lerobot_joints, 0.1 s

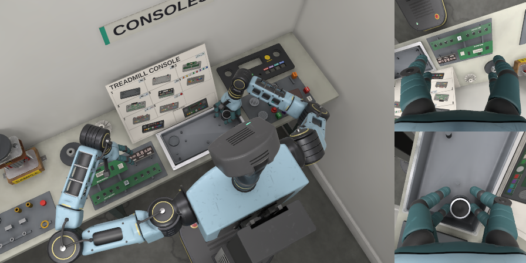R joints 26 42 -38 103 70 -91 17, 414 -167 35, -13 35 -93, 94 35 0, 33, tips 19 -25 131, 19 25 131, -19 25 131, -19 -26 131. L joints 83 85 -67 128 -81 102 118, 354 323 257, 0 0 -100, 27 96 0, 112, tips 19 66 131, 19 -66 131, -19 -66 131, -19 66 131. Torso joints 675. Base. Camera -118 229 1435, 34 -17 -92, -45 -89 0
{"right_j1.pos": 26.4, "right_j2.pos": 42.4, "right_j3.pos": -38.1, "right_j4.pos": 102.7, "right_j5.pos": 69.9, "right_j6.pos": -90.8, "right_j7.pos": 17.5, "right_grip.pos": 30, "right_thumb_x.pos": 18.6, "right_thumb_y.pos": -24.6, "right_thumb_z.pos": 131.0, "right_index_x.pos": 18.6, "right_index_y.pos": 24.8, "right_index_z.pos": 130.9, "right_middle_x.pos": -18.6, "right_middle_y.pos": 25.4, "right_middle_z.pos": 131.4, "right_ring_x.pos": -18.6, "right_ring_y.pos": -25.8, "right_ring_z.pos": 130.8, "left_j1.pos": 82.6, "left_j2.pos": 85.2, "left_j3.pos": -67.2, "left_j4.pos": 128.2, "left_j5.pos": -80.7, "left_j6.pos": 102.4, "left_j7.pos": 118.3, "left_grip.pos": 100, "left_thumb_x.pos": 18.6, "left_thumb_y.pos": 66.1, "left_thumb_z.pos": 131.0, "left_index_x.pos": 18.6, "left_index_y.pos": -66.1, "left_index_z.pos": 131.0, "left_middle_x.pos": -18.6, "left_middle_y.pos": -66.1, "left_middle_z.pos": 131.0, "left_ring_x.pos": -18.6, "left_ring_y.pos": 66.1, "left_ring_z.pos": 131.0, "t1.pos": 674.8, "forward.pos": 0.0, "left.pos": 0.0, "turn_left.pos": 0.0}

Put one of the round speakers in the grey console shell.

{"right_j1.pos": 27.0, "right_j2.pos": 42.7, "right_j3.pos": -37.6, "right_j4.pos": 103.6, "right_j5.pos": 70.6, "right_j6.pos": -91.9, "right_j7.pos": 18.3, "right_grip.pos": 30, "right_thumb_x.pos": 18.6, "right_thumb_y.pos": -24.8, "right_thumb_z.pos": 131.0, "right_index_x.pos": 18.6, "right_index_y.pos": 25.1, "right_index_z.pos": 130.9, "right_middle_x.pos": -18.6, "right_middle_y.pos": 16.5, "right_middle_z.pos": 128.4, "right_ring_x.pos": -18.6, "right_ring_y.pos": -14.8, "right_ring_z.pos": 128.8, "left_j1.pos": 82.6, "left_j2.pos": 85.2, "left_j3.pos": -67.2, "left_j4.pos": 128.2, "left_j5.pos": -80.6, "left_j6.pos": 102.5, "left_j7.pos": 118.4, "left_grip.pos": 100, "left_thumb_x.pos": 18.6, "left_thumb_y.pos": 66.1, "left_thumb_z.pos": 131.0, "left_index_x.pos": 18.6, "left_index_y.pos": -66.1, "left_index_z.pos": 131.0, "left_middle_x.pos": -18.6, "left_middle_y.pos": -66.1, "left_middle_z.pos": 131.0, "left_ring_x.pos": -18.6, "left_ring_y.pos": 66.1, "left_ring_z.pos": 131.0, "t1.pos": 674.7, "forward.pos": -0.1, "left.pos": -0.1, "turn_left.pos": 0.0}
